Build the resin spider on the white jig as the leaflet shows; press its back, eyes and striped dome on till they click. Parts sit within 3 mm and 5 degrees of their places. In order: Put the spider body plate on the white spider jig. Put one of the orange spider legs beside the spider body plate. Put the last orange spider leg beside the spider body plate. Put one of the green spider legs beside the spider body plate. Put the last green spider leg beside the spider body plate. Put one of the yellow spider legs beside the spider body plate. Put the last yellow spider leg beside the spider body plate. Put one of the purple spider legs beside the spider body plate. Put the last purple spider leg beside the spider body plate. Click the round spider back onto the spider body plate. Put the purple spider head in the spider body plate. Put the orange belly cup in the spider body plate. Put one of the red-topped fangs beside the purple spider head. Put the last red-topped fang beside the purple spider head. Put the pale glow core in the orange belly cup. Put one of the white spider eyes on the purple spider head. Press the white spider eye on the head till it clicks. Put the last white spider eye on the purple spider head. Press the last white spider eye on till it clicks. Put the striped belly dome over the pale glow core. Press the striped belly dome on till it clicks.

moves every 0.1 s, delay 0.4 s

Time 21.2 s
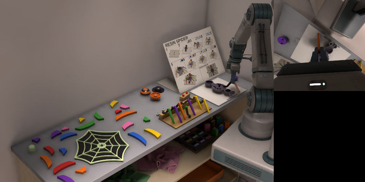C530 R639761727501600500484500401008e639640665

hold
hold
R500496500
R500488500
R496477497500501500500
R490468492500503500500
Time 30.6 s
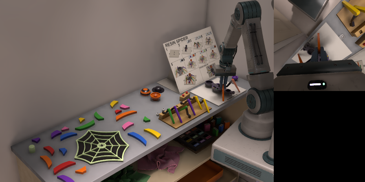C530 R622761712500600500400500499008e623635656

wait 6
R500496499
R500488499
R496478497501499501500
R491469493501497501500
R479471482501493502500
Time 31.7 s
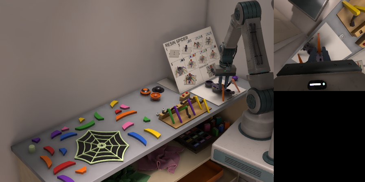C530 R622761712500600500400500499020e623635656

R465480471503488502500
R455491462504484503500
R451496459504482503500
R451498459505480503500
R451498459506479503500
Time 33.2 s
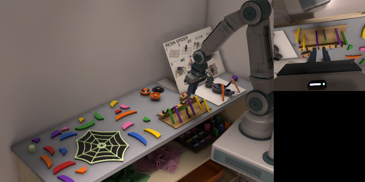C530 R570747670485598515424499434020e621622623

R500508500
R501504500500499500500
hold
hold
R500500501
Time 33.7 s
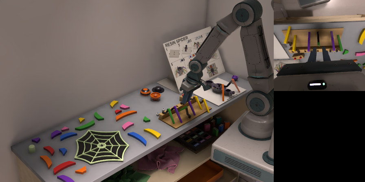C530 R565755666484597516428500430020e613625625

hold
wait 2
R500506501500501501500
R500514501501502501500
R500521501
R500522500
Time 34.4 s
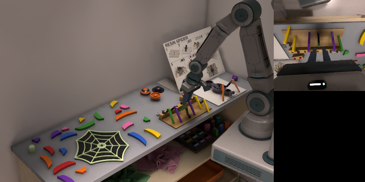C530 R566756666484597516429500430020e613625626

R501518500
R500513500
hold
R500502500
hold
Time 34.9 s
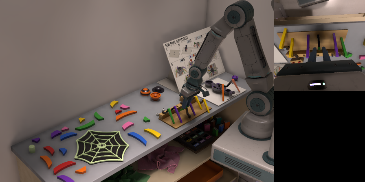C530 R566764667483597517428500431020e607628630

hold
hold
R500500500500500500480
hold
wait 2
R500495500
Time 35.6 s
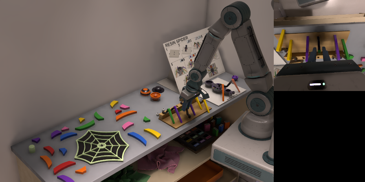C530 R566766667483597517428500431020e604629631

R500486500
R500473501500502500500
R500459501499505500500
R507452508499511501500
R519452519499518502500
R531465533498524503500
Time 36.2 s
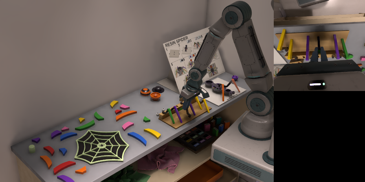C530 R566764667483597517428500431008e606628630

R540482542497528503500
R544496547497531502500
R545500547497532502500
R544501545497533502500
R544500544496534502500
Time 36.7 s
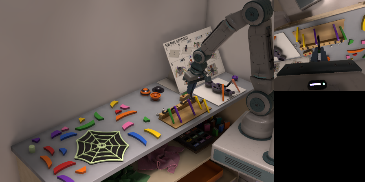C530 R572743673485597519414497449008e623622619

R544501544495535502500
R544501544495535502500e498508528
R544501544494535502500
R544500543494534501500
R543500543494533501500
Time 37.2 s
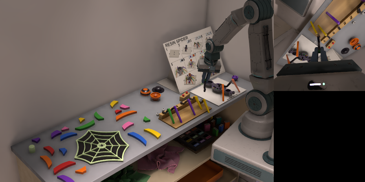C530 R595742696492598520400491504008e624623626

R544500544494532501500
R544502544494530501500
R542505542494527501500
R534514534495522500500
R523525523496517500500
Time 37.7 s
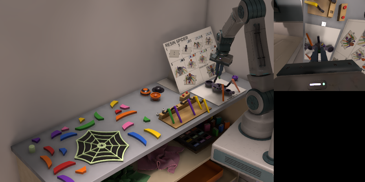C530 R617742717499599512421492561008e622628642

R512532512497512500500
R504531504498508500500
R501525500499504500500
R500517499
R500510500
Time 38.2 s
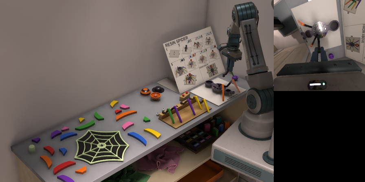C530 R636748735501600502454499589008e621640662

R499505500
hold
hold
hold
hold
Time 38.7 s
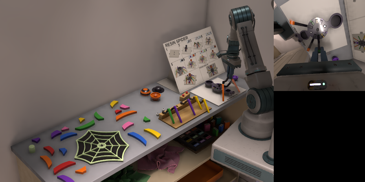C530 R637759737501600500461501592008e621646669

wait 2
R501501500
R501503500501501500500
R501504500
R501505500
R501504500
R500504500
R500504500
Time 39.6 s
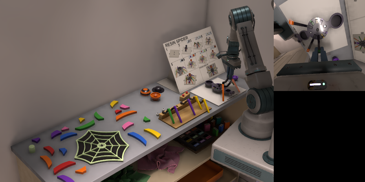C530 R637760737501600500461500592008e621646669

R500504500
R500504500
R500504500
R500503500
R500502500
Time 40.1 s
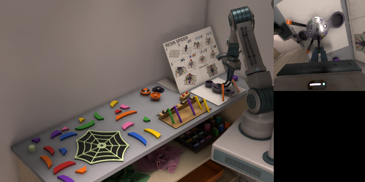C530 R637762737501600501462500592008e621647670

hold
hold
R500500500500500500512
hold
hold
hold
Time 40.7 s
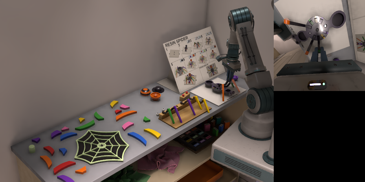C530 R637764737501600501462500592008e620648671

R500496500
R500488500
R496477497500498500500
R490468491500494500500
R479470480500489500500
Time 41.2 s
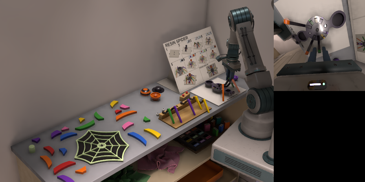C530 R637764737501600501462500592020e620648671

R466480469500484500500
R455490461500479500500
R452494458500476500500
R453496457499474500500
R454496458499472500500
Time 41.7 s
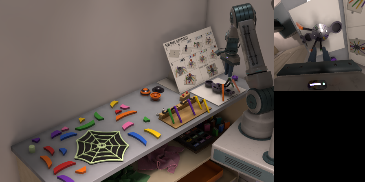C530 R632752732501600501452499588020e620641663

R454497459499471500500
R454496459500470500500
R455496459500470500500
R455496460500469500500
R455497460499469500500
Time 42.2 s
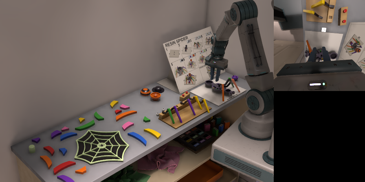C530 R608749711500600501419500559020e616632647

R455497459499469500500
R455496459499470500500
R455496459499470500500
R454497459499471500500
R453497459500472500500
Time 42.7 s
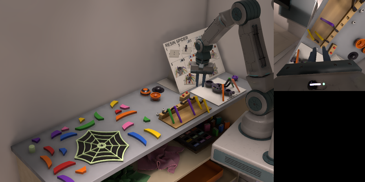C530 R585747691500600501400500509020e614627635

R455497460500475500500
R458497462500479500500
R462499466499483500500
R467504470499486500500
R476510478500489501500
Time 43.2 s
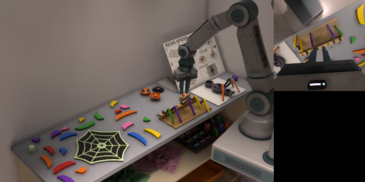C530 R561746671500600501409501459020e610626629

R487517488500492501500
R495519495
R499516499
R500509500
R500504500
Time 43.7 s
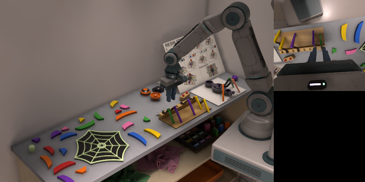C530 R545748656500600500423500437020e603629626

R500502501
hold
R500500500500499500500
hold
hold
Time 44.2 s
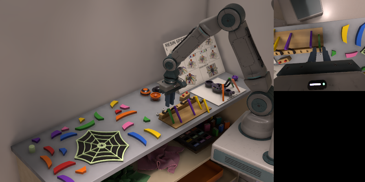C530 R544753656500600500424500435020e599631628

hold
R500506500
R499513500
R499520500
R499522500
R500518500
